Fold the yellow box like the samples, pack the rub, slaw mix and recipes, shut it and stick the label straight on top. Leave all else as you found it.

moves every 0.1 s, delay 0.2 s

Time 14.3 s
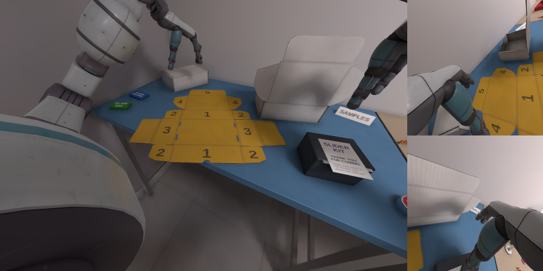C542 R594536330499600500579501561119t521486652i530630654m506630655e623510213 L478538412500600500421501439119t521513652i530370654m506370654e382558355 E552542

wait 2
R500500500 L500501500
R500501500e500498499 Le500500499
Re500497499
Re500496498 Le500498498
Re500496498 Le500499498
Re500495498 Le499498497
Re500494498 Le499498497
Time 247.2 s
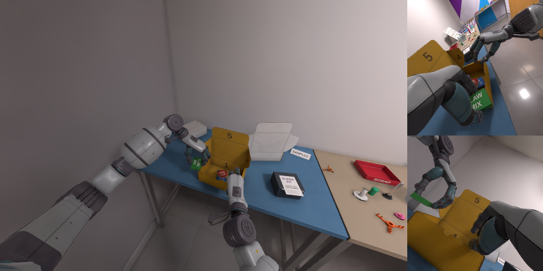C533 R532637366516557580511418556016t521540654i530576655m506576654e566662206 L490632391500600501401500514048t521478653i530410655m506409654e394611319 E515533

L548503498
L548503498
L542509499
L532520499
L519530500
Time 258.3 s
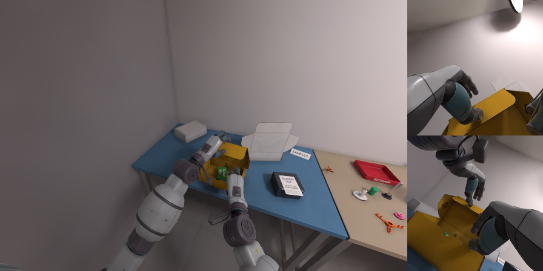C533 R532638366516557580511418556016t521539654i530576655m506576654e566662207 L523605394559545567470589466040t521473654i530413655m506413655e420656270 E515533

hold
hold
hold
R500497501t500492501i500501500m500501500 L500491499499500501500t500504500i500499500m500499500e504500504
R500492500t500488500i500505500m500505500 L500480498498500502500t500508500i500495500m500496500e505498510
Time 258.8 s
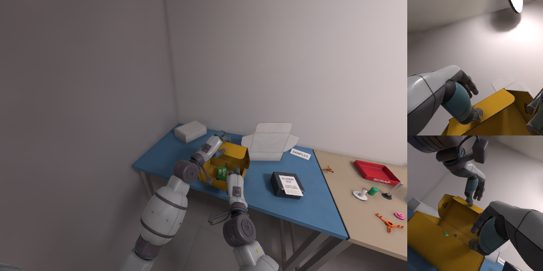C533 R532638367516557580511418556016t521539653i530576655m506576654e566662207 L523606394559545567470589466038t521471653i530413655m506413655e430659265 E515533

R501487500t500484500i500508500m500508500 L502472500496500503500t500512500i500492500m500492500e505494519
R502485498t500485499i500510500m500510500 L503473503495499504500t500515500i500490500m500490500e500490527
R506483495499498497500i500510500m500511500 L502471506495500504500t500517500i500490500m500489500e492486535
R511483490497495493500t500496500i500511500m500511500 L499471508496501504500t500518499i500489500m500489500e488484538
R517482486496492490500t500497500i500511500m500511500 L492470510497504504500t500516499i500491500m500491500e475478541
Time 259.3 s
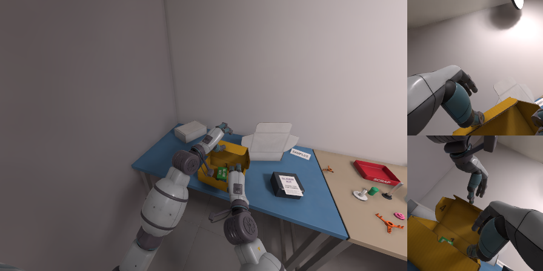C533 R533632366516557581511418556044t521522653i530586655m506586654e567662208 L524595394556551565466586461061t522484653i530403655m506403655e432657272 E515533

R520485484495490489500t500495500i500511500m500510500 L486475512498508505500t500502500m500495500e459472542
R520486484495490489500t500492500i500510500m500510500 L481484513498513506500t500494501
R518486484495490489500t500491500i500509500m500509500 L479493514498516506500t500492501
R518486484495490489500 L478498515498518506500e441457534
R519485485495490489500 L479499515498518506500e454458530
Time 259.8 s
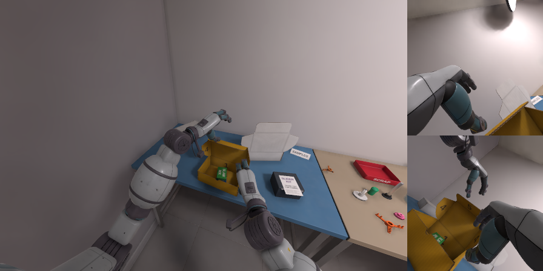C533 R541624359515560579488422562069t521513653i530603655m506603654e594653210 L519583399559559555454581463081t522495653i530393655m506393655e416645292 E515533

R520484488495489489500 L482499514497518506500t500499500
R521480492495490489500 L482498514497518507500
R521475503496491491500 L481499514497518507500
R519470515496494493500 L480500514497518507500
R515468526498496496500e527463534 L480502514497518506500
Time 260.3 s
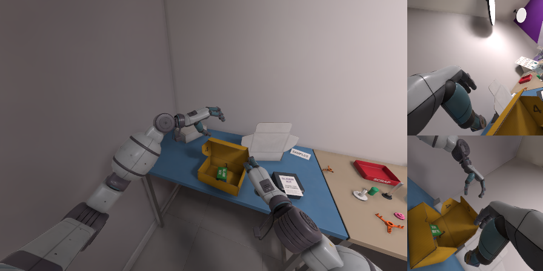C533 R550616352514563576463432563078t521509653i530607655m506607654e625632212 L509583405565568534436573477078t522492653i530393655m506393655e395625307 E515533

R512469532 L480503514498518506500
R510470535 L479509514498517506500
R508471536 L479516513498516506500
R505478539 L481526511498510505500
R501487540 L485530508
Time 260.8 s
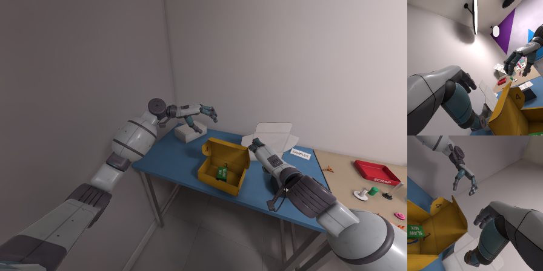C533 R557600366513564575456435563078t521509653i530607655m506607654e637616227 L499585410564576512424565496078t522492653i530393655m506393655e396613318 E515533

R499494527 L492523504499501501500
R499497511 L496509502
R500499500
hold
L501501499
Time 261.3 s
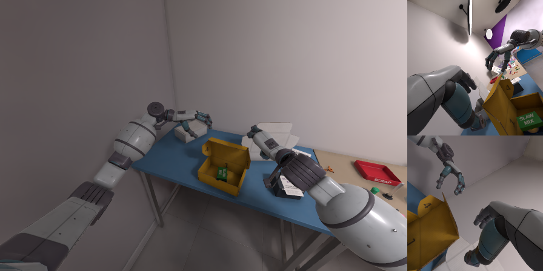C533 R558595379513564575456436563078t521509653i530607655m506607654e636613240 L494594413563577506422563500078t522492653i530393655m506393655e398612319 E515533

hold
hold
hold
hold
Re493509499
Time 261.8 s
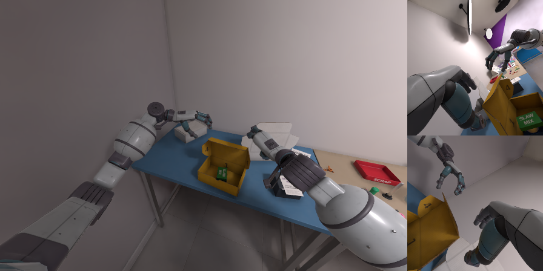C533 R558595379513564575457435563078t521509653i530607655m506607654e635613240 L494595413563578506422563500078t522492653i530393655m506393655e398612320 E515533

Re483521498
Re475531497
Re472533497
Re470532498
Re467531498
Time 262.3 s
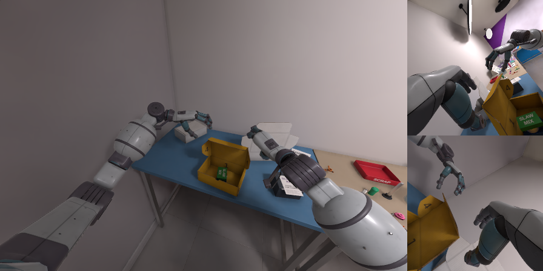C533 R557595379513564575457435563078t521509653i530607655m506607654e630620240 L494595413563578506422563500078t522492653i530393655m506393655e397612320 E515533

Re465531499
Re462530500
Re465526500
hold
hold
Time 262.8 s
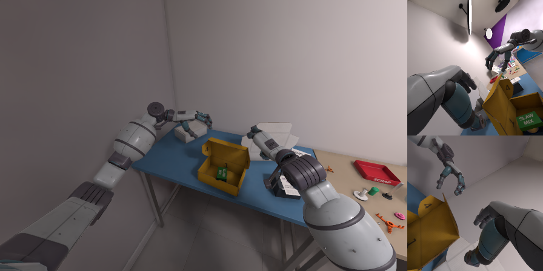C533 R558595379513565575456435563078t521509653i530607655m506607654e614635238 L494595413563578506422563500078t522492653i530393655m506393655e397612320 E515533

hold
hold
hold
R499500500499499501500 L501501500
R499503502496496505500 L505507499
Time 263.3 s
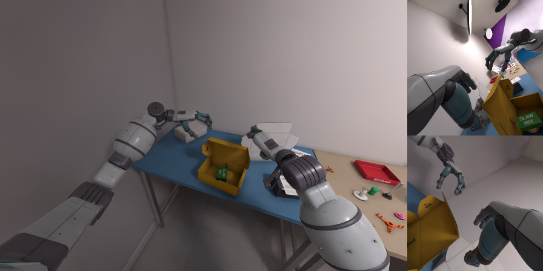C533 R558595379513564575457435563078t521509653i530607655m506607654e609639239 L494595413563578506422563500078t522492653i530393655m506393655e397612320 E515533

R500506503492492509500 L510515499499500501500
R500509504490489511500 L513520499
R501509505490488512500 L514519499499500501500
R500509505490487512500 L513516497499500501500
R499509504490487513500e521480504 L511512495
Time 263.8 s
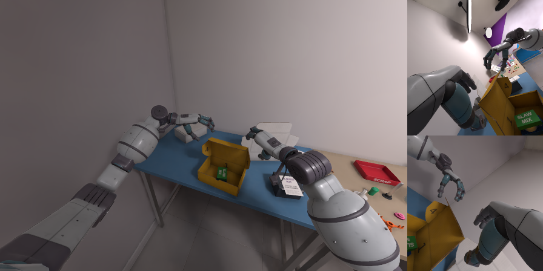C533 R556598380497572569457437564078t521509653i530607655m506607654e615634240 L498600412562578506422562500078t522492653i530393655m506393655e399614319 E515533

R499508504490488512500 L510508494
R499509504489488513500 L510506493
R499509505489488512500 L510504493
R497510506490489512500 L511503493
R492510507493492509500 L511504493e500503497
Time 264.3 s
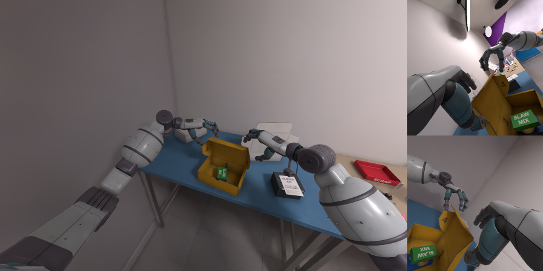C533 R555602381468579552456439566078t521509653i530607655m506607654e625624242 L504605410561579505421561499078t522492653i530393655m506393655e402617318 E515533

R485509508497495505500 L510504493
R481507508499497502500 L507504493501501499500t500499500
R480507507 L505506493
R484507504501499500500 L503506494501501499500
R486508501502499499500 L501506495501501499500
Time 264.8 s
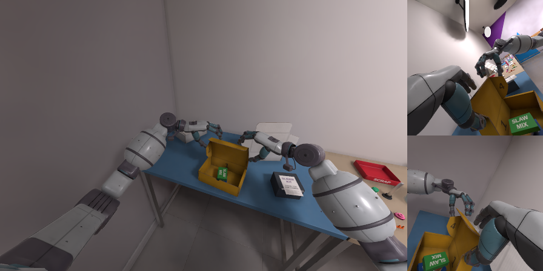C533 R548607384454579541456440566078t521508653i530607655m506607654e623623248 L508607406562579505421562500078t521492653i530393655m506393655e402619317 E515533

R490509498503499499500 L500505495502501498500
R492509495503499499500 L499505494502501498500
R493510491505497499500 L497508490503503496500
R492512486508495498500 L493511487506505495500t501499499i500500499
R492513484509494497500 L491513485507506494500
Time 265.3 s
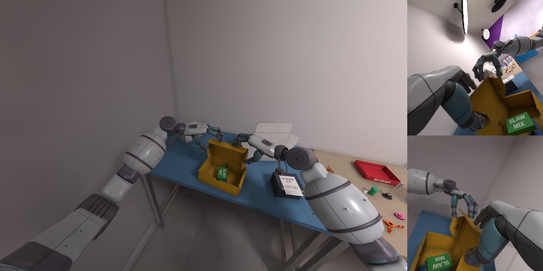C533 R542610384455578544454438563079t521508653i530607655m506607654e620626248 L508610403564577506423563503078t521491653i530393655m506393655e402622314 E515533

R491513484509493497500 L491513484508507494500
R491514486509493497500 L492513485508508494500i500501500
R491515486509492497500t501501501i500499500 L492514486508508495500
R492516486509492496500 L493515487507508495500t501500501
R493517487508492496500 L493516488507508496500
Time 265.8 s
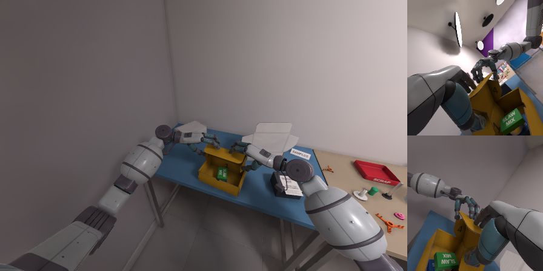C533 R538616377453572551445431547080t521508653i530608655m506608654e620629241 L504616396572569509431569521078t521491652i530392654m506393655e401629306 E515533

R493518488508492496500 L494517489508508496500i500501501
R494519489509492496500t500504500i500497500m500498500 L494517490508508497500
R494520489509491496500t500505499i500496500 L495519490508509497500
R495520490508491495500 L495519491508509498500t500498500i500501500
R495520492508491495500t500505500i500497500m500496500 L495519492508509498500
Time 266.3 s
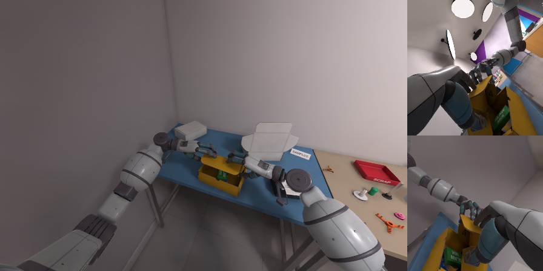C533 R535624370451567556435429527078t521509654i530605655m506609654e617634234 L501623390578562508440570539079t522492653i530393655m506393655e402633302 E515533

R496518492507492495500t500505500i500497500m500496500 L496518494507509498500
R497513495505494497500t500505500i500497500m500495500 L498513496505506498500i500501500
L499505499
Rt500502500
R500501500499500499500t500501500i500501500 Li500500499
